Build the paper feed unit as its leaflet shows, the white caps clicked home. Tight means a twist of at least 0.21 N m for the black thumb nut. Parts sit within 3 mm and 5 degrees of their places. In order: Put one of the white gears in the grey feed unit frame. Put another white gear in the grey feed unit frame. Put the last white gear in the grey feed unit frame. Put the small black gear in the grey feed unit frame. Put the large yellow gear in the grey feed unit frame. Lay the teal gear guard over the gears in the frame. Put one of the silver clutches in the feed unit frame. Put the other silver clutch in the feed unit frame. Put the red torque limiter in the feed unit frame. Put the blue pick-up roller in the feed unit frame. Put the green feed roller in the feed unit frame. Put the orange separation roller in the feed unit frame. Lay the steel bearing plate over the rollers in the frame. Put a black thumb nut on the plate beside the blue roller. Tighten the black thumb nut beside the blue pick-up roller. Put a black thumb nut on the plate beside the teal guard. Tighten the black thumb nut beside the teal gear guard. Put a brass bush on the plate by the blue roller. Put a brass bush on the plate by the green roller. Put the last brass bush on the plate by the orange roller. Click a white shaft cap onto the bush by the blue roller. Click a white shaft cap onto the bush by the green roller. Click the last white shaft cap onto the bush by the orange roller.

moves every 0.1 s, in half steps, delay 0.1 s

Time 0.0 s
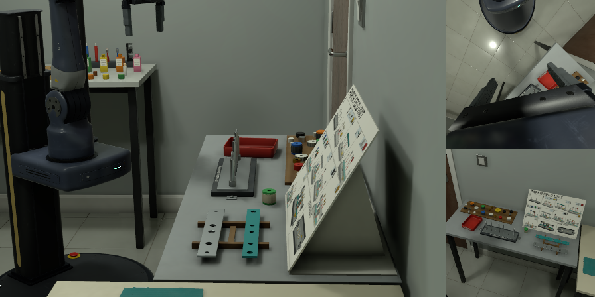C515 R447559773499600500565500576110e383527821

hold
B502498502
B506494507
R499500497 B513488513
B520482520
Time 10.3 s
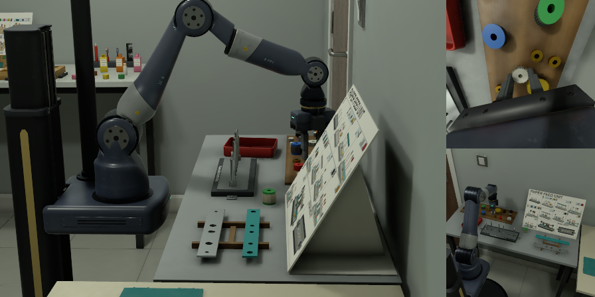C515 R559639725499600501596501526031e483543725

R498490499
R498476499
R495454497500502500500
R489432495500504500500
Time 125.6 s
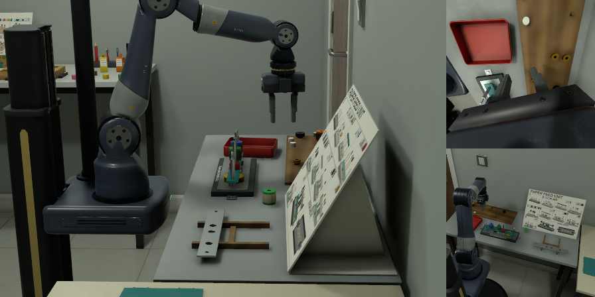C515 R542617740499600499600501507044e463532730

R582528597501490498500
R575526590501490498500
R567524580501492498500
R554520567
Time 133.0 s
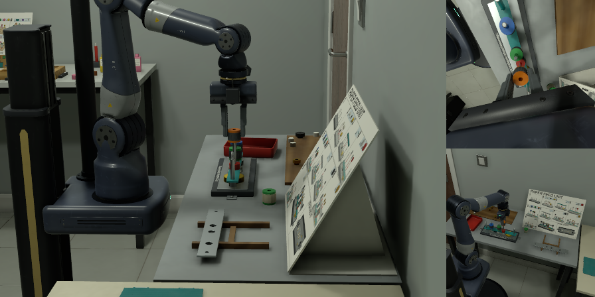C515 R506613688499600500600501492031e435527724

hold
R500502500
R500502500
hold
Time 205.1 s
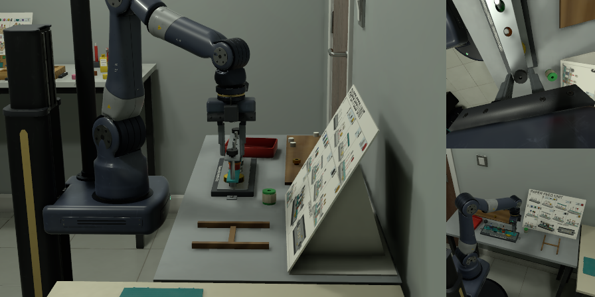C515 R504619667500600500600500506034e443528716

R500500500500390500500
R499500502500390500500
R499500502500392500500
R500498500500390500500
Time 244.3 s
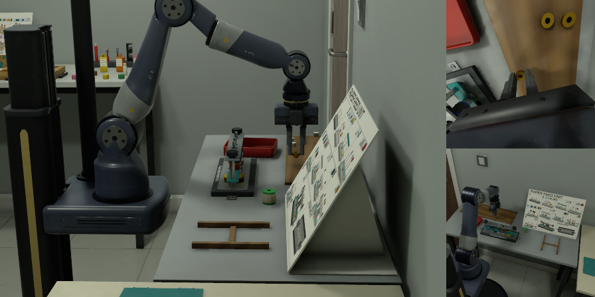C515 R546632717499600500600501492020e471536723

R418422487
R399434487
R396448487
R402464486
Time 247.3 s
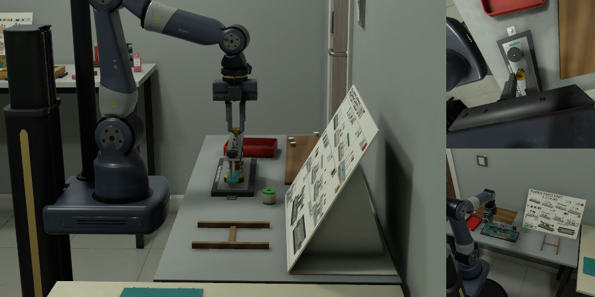C515 R508616711499600500600501492020e431527726

R500512500
R500508500
R498506499
R498506499
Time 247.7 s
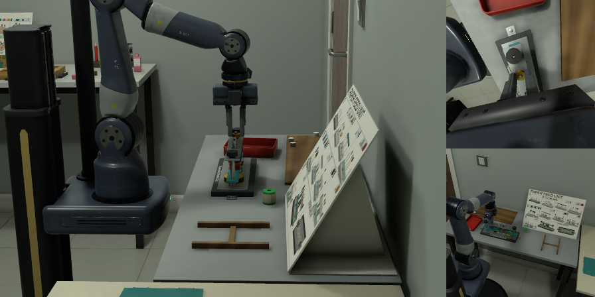C515 R508619711499600500600501492020e432527726

R500506500
R500506500
R500508500
hold
hold
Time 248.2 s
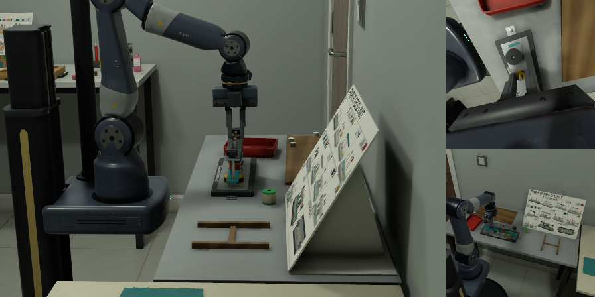C515 R508620711500600500600500492020e432527726

R500500500
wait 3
R500500500500500500513
hold
hold
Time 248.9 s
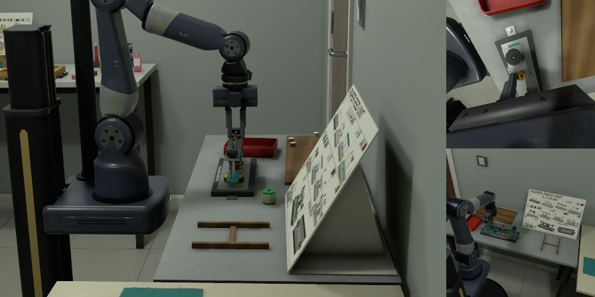C515 R508620711499600500600501492026e432527726

hold
hold
R499490497
R501478498
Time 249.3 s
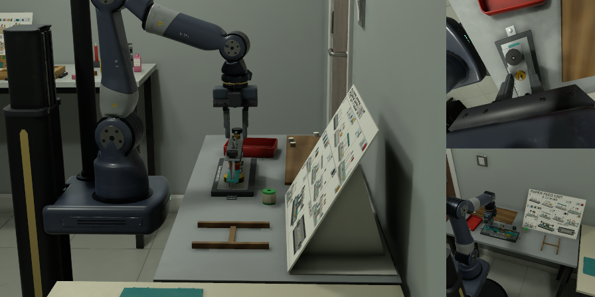C515 R508620711499600500600501492033e432527726

R516462505500496500500
R536452514500492500500
R568472528500482500500
R598502540500472500500
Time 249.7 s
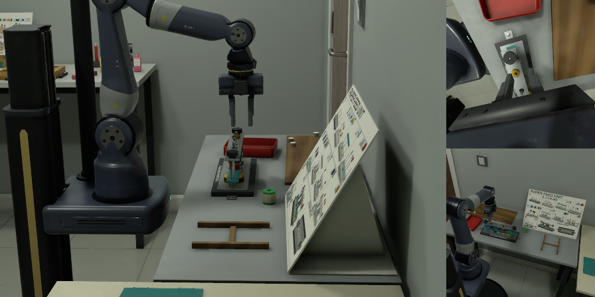C515 R513611713500600500600500497033e433527726

R614526546500466500500
R615538544500462500500
R612544544500460500500
R609546542501460498500
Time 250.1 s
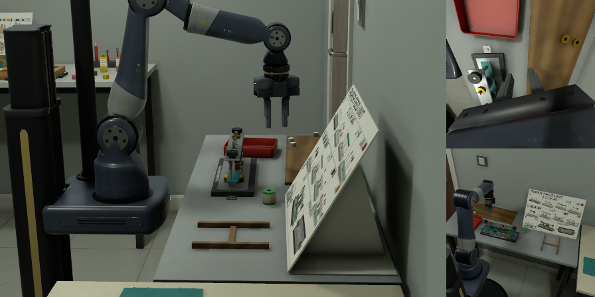C515 R537617723499600499597501523033e455530725

R599542538501464498500
R585536534501472498500
R570528529501480498500
R558524521501484498500
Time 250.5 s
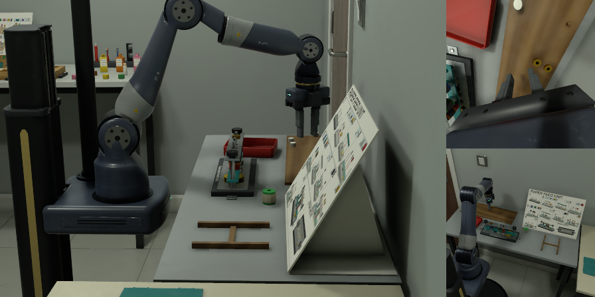C515 R558626731499600499589501545033e476539728

R539516514
R523510508501496498500
R511504505
R503500502
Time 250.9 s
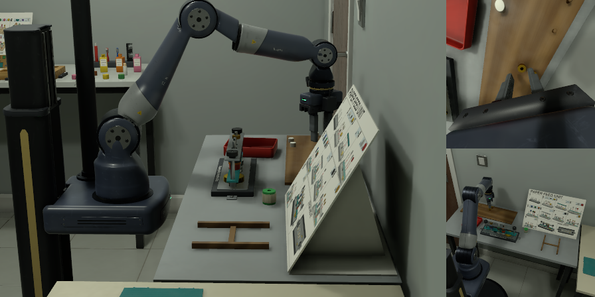C515 R566630734499600500586501551033e485544729

hold
hold
R499512497
R499526497
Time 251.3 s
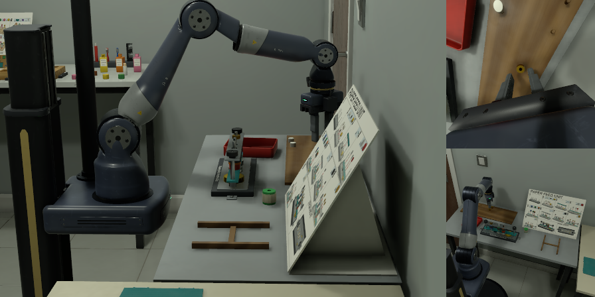C515 R566630735499600500586501551033e486545729

R498534499
R498532499
R498526499
R498518499
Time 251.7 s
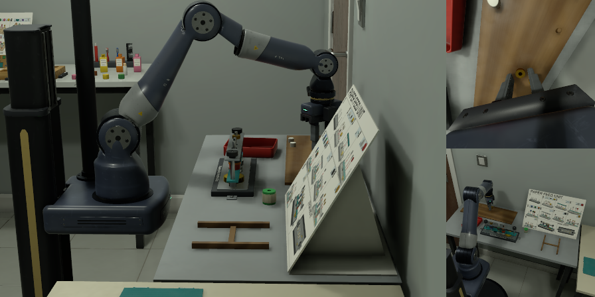C515 R566637735499600500586501551033e488546729

R498508499
hold
R498498499
hold
R498498499500500500467
hold
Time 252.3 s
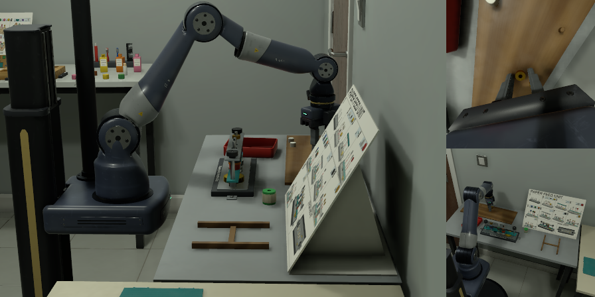C515 R566639735499600500586501551033e488547729

hold
hold
R498496499
R498482499
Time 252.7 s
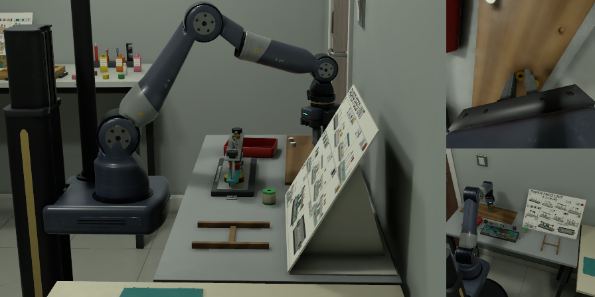C515 R566639735499600500586501551020e488547729

R497464498
R489442495500504500500
R477428487500510500500
R448430466500518500500
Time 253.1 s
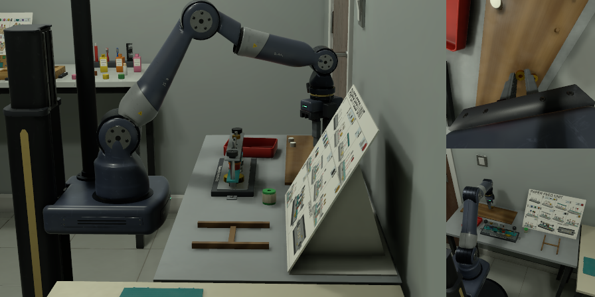C515 R565632734499600500587501550020e486545729

R420442447500524500500
R402454438500530500500
R395464434500534500500
R392468432499534502500
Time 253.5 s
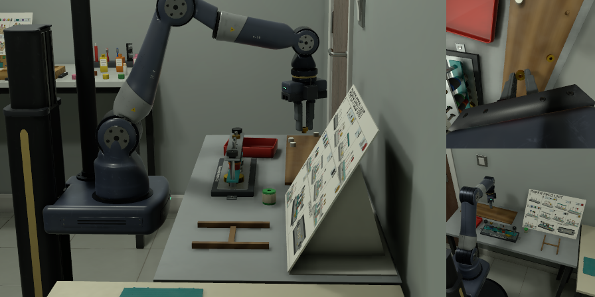C515 R550619724500600500594500534020e469535725

R395470434499534502500
R395472434499534502500
R400476437501532503500
R410484441501526503500
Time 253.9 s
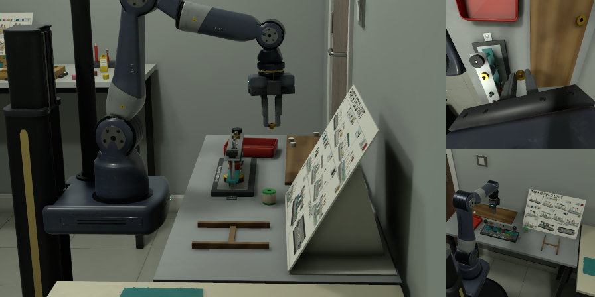C515 R528612710500600500600500509020e448528723

R421492449500518500500
R436500458499512502500
R451506468499508502500
R470512480
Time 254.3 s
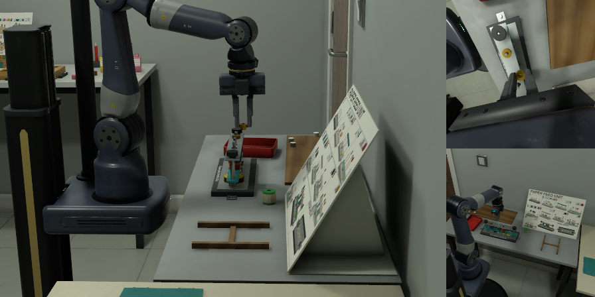C515 R511610699500600501600500494020e434527725

R483514489
hold
hold
R500500500
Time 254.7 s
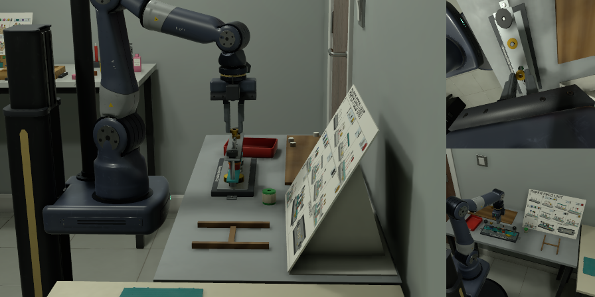C515 R506612696499600500600501492020e432527726

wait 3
R501502498
R501504498
R500506500
R500506500
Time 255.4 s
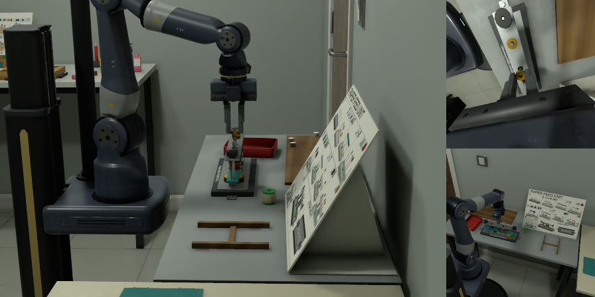C515 R507613696499600500600501492020e433527725

R500506500
R498506499
R498506499
R500506500
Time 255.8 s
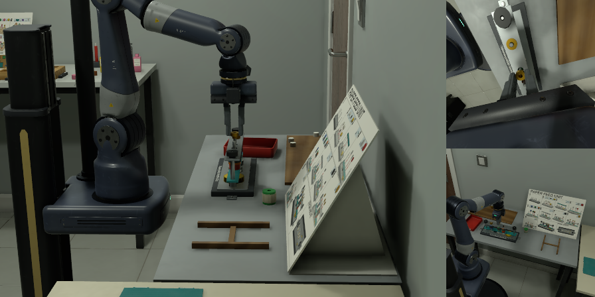C515 R507614696499600500600501492020e433527725

R500506500
R500506500
hold
hold
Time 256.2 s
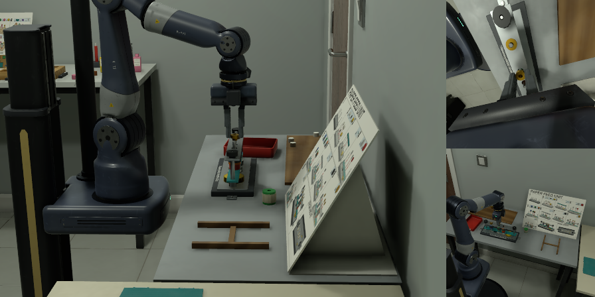C515 R507616696499600500600501492020e433527725

hold
R498504499
R498512499
R500514500
R500510500
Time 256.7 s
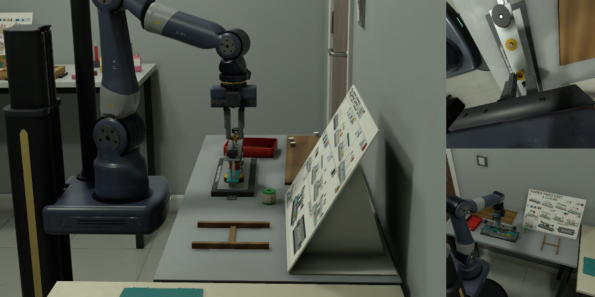C515 R507617696500600500600501492020e434527725

R501506498
R499504497
R498506499
R500506500
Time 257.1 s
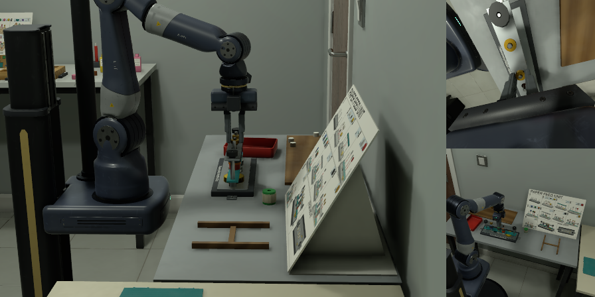C515 R507619696499600501600501492020e435527724

R500506500
R498506499
R498508499
hold
hold
